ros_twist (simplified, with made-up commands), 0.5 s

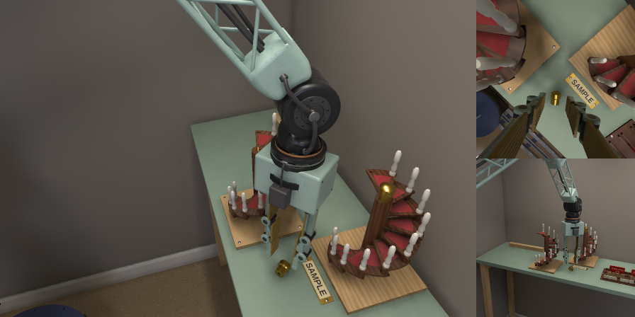R 864 -244 74, -8 -5 -100, 63 -78 -1, 46. Base. Camera 697 -617 652, 17 76 -63, 96 -27 -7

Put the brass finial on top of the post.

twist: {linear: {x: 0.000, y: 0.001, z: -0.005}, angular: {x: 0.00, y: 0.00, z: 0.00}}
gripper: {position: 0.046}
cmd_vel: {linear: {x: 0.000, y: 0.000}, angular: {z: 0.000}}
